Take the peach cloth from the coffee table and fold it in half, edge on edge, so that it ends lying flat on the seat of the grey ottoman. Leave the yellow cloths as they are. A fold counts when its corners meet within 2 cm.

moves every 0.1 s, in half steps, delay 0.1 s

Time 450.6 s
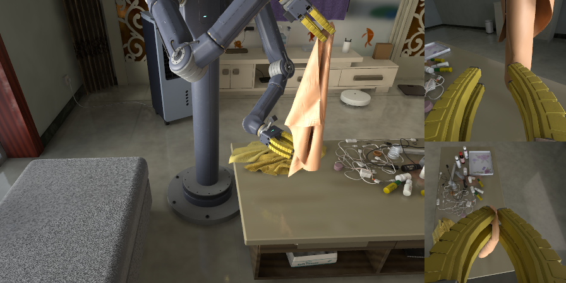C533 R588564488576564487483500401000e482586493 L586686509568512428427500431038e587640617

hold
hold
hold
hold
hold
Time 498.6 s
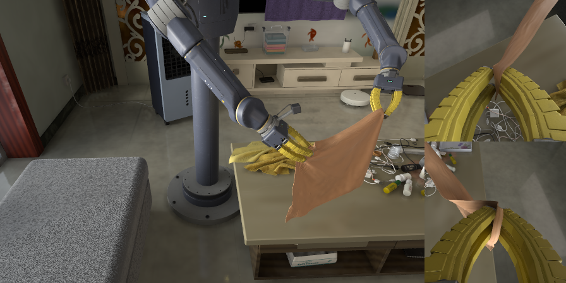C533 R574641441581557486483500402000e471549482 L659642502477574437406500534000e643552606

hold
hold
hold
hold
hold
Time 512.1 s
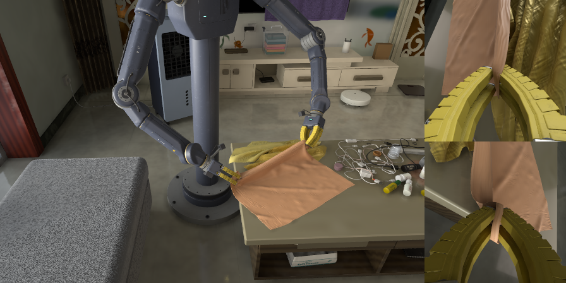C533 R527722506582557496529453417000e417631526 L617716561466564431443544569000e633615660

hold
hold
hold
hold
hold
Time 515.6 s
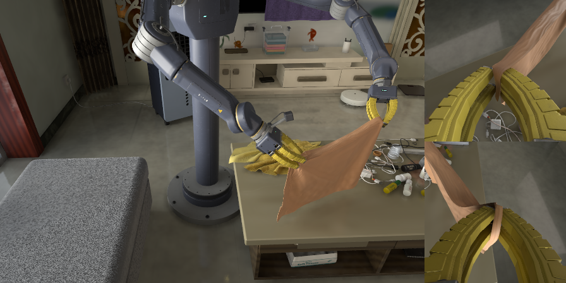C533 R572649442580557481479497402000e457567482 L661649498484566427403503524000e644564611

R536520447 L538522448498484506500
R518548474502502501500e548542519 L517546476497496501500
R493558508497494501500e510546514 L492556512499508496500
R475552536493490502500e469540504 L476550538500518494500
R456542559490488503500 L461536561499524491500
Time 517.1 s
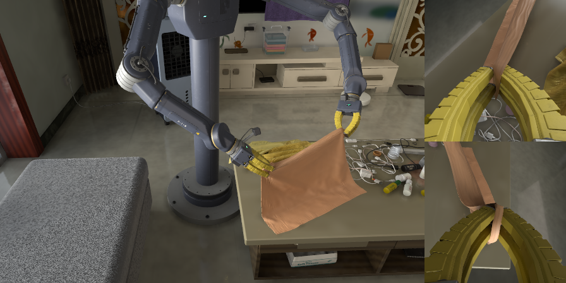C533 R552682472581558491505477403000e438594491 L639680528471567432419520555000e647582631

R460560558487486502500 L461556556493516491500
R464562553487486502500 L464558553493516491500
R465564551487486500500 L465560551491516490500
R466564547485486499500 L468558548491516488500e480552538
R468560542485486501500 L472554543491514488500e480546533
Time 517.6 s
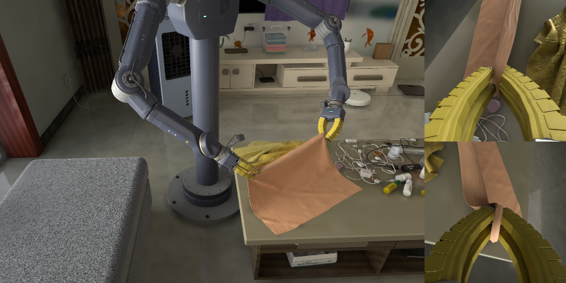C533 R541699487582558495518466408000e428609502 L629696543467566432431532565000e644596644

R474558537489490502500 L475550536493510491500e479544529
R476554536491494501500 L477550534496508494500
R479552531492494499500 L481546529496506494500
R479552529492494499500 L482544527496506494500
R482552527491494501500 L482544527496506492500
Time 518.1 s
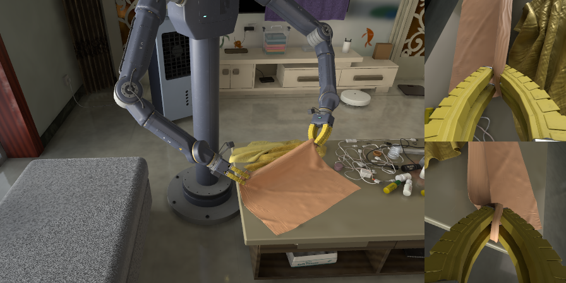C533 R534714496582557496526457414000e423623514 L622709552466565432439540569000e638608652

R482548526491496501500 L483540524498506493500
R488530515 L488526515
R495510507 L498508506498502499500
hold
hold
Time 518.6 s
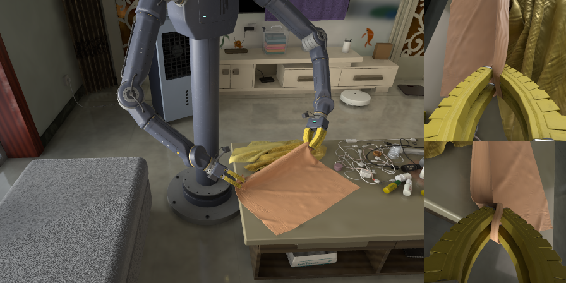C533 R531722501582557495528453416000e422630524 L620716556465564432444544570000e633614655

hold
hold
hold
hold
R500500500500498500500
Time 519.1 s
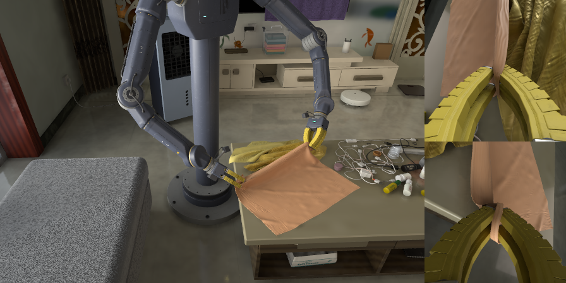C533 R531722501582558495528453416000e422630523 L620716556465564432444544570000e633614655

hold
hold
hold
hold
hold
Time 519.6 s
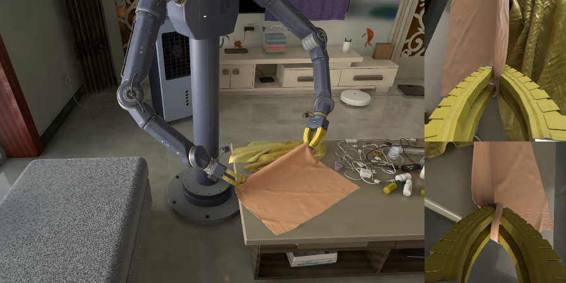C533 R531722500582558496529453417000e422630523 L620716557465564432444544570000e633614655

hold
hold
hold
hold
hold
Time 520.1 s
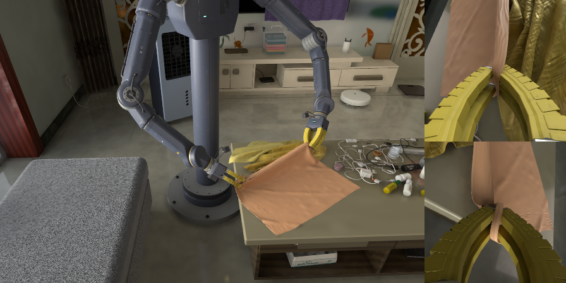C533 R531722501582558496529453417000e422630523 L620716556465564432444544570000e633614655

hold
hold
hold
hold
hold
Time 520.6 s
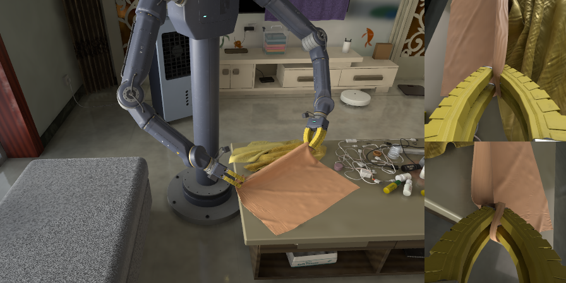C533 R531722501582557496529453417000e422630523 L620716556465564432444544570000e633614655

hold
hold
L500500500
hold
hold
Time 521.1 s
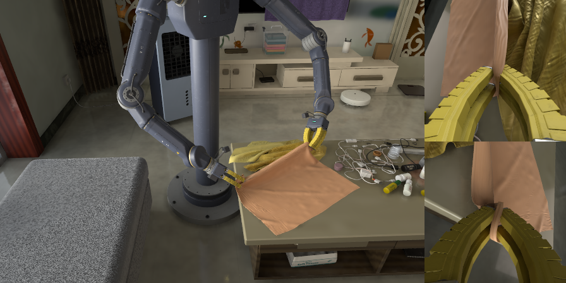C533 R531722500582557496529453417000e422630523 L620716556465564432444544570000e633614655

hold
hold
hold
hold
hold
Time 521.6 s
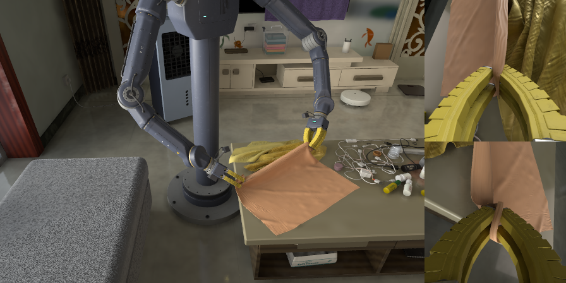C533 R531722501582557496529453417000e422630523 L620716556465564432444544570000e633614655

hold
hold
hold
hold
hold
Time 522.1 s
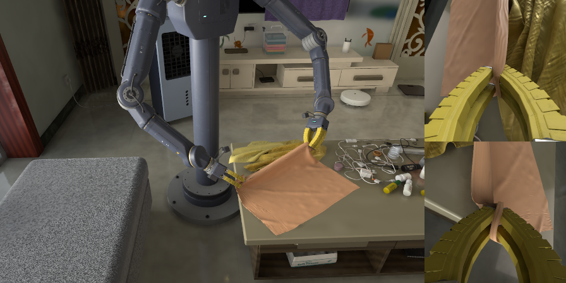C533 R531722501582557496529453417000e422630523 L620716556465564432444544570000e633614655

hold
hold
hold
hold
hold
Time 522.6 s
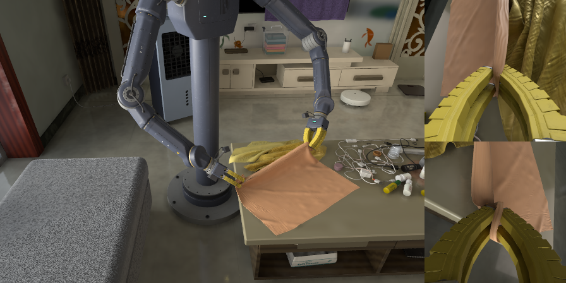C533 R531722501582557496529453417000e422630523 L620716556465564432444544570000e633614655

hold
R493510508497498501500 L495508507499502497500
R488518517496496501500 L488514515499504496500
R484522520494496500500 L484518520498504495500
R486520516494496500534 L490516518497502497534
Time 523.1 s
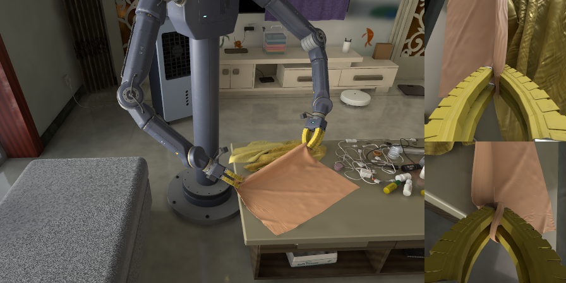C533 R529725503582558497531451418000e421631525 L618718558465565432446545571000e632615656

R492512512 L494510511499502497500
L499502502
hold
hold
hold
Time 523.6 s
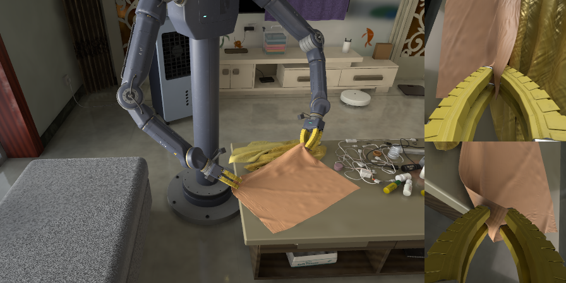C533 R528727505582558496532450420023e420634529 L617720560466565432448547571000e631617658

hold
hold
hold
hold
hold
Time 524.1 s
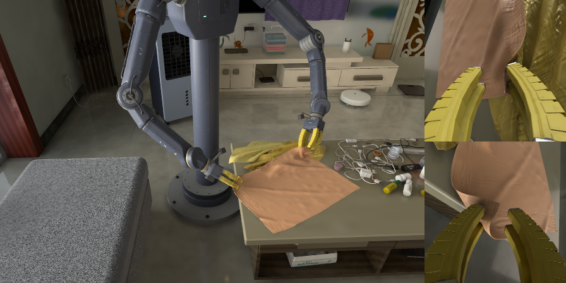C533 R528727505582558496532450420035e420634528 L617720560466565432448547571035e631617658

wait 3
R496496501 L501496504
R471478504 L505474527
R444458508500500500540 L510450550500500500540
R439450504502504501540 L515444548504498501540
R456454499506508502540 L520450528510498501540
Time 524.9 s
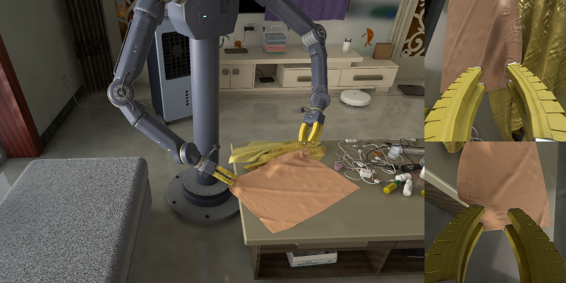C533 R520721506581558496532450420035e412630527 L618713568466565432447547571035e635612664

R475460493513516507540 L522462504518496502540e543434475
R490464486516522508538 L524472485527492503539e542428436
R500466481518526509500 L526476473530490504500
R503466480520526509500 L530474468533490503500
R503466480520528509500 L532478465535490504500
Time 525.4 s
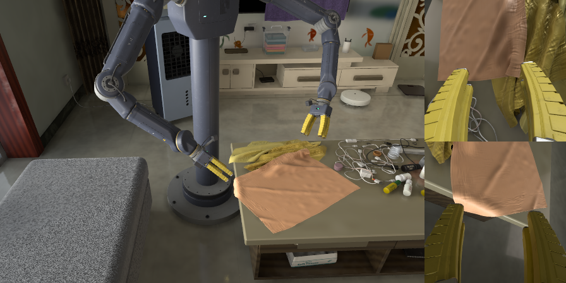C533 R515710503576564489518463409091e405617517 L624704566469577444441530575078e646593656

R504468478521528512500 L532482463535490502500e505426379
R509472482519530511500 L525492460532492499500e491442382
R513478481518532510500e530470464 L520504456528494493500
R515486486518532510500e533480472 L511512451522496491500
R521488484516532510500 L507520450520496490500e461492401
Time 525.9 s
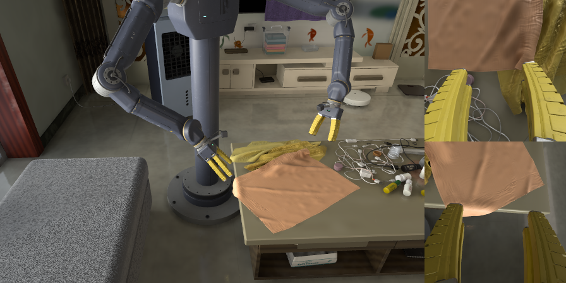C533 R517703497565574481493480402091e411606505 L631701556473590465435510575079e647576626

R522488487516532510500 L505524451521496488500e456504410
R520488486515532512500 L504524453521498488500e451510417
R520488486515532512500 L502522452519498490500e448518424
R520490486516532510500 L502524452519496490500e446526432
R514492490512524508500 L502518465516496491500e457524453
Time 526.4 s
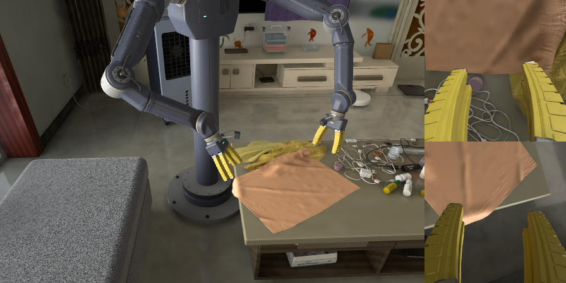C533 R523700494550583475465493407091e420604500 L632708543482597482433502575079e636578603

Le480510478
hold
R498502499500500500500
hold
R500500500
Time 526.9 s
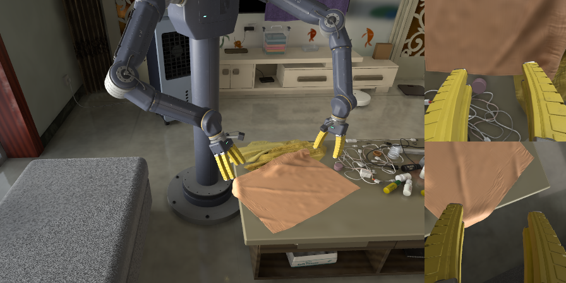C533 R524699493546585474458495410091e424604499 L632709539485598487432500574079e630581597

R500500500500502500500
R501502498502506501500
R502506494504510499500
R504512489508518501500e518504498
R508516484510526501500e529504496
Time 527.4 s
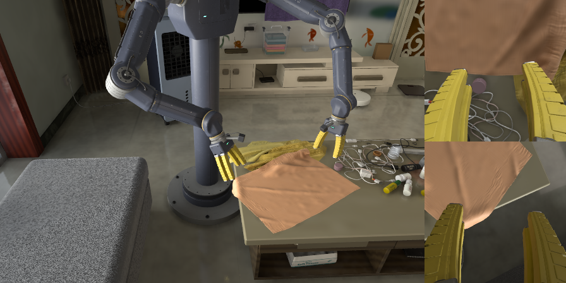C533 R524700492544586474452497412091e424604499 L632709540485598487432500574079e630581597

R509518480512534502500e536506496
R507522479516542503500e539508497
R511522476516548503500e546508497
R513520475516552503500e552508497
R512520477518558504500e556508497
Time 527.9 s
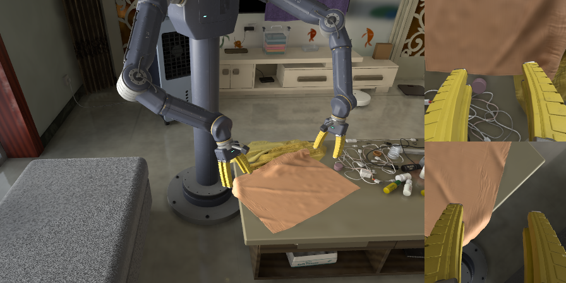C533 R527705486531590471423506436091e434606498 L632709539485598487432500574079e630581597

R514520479517562506500e560506498
R516516480515564505500e564506499
R516512485513568505500e566504500
R517510487511568504500e565502502
R519506490509568503500e567500503
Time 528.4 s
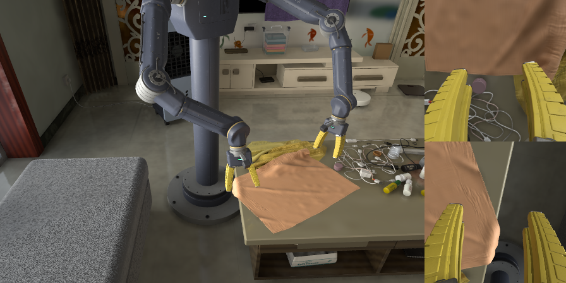C533 R531710481510596473401509493091e450608498 L632709539485598487432500574079e630581597

R519502494509568505500e566498504
R520498498506564506500e564498506
R521494501504560506500e561496507
R520492503502558505500e555494507
R520490505501552504500e552494508
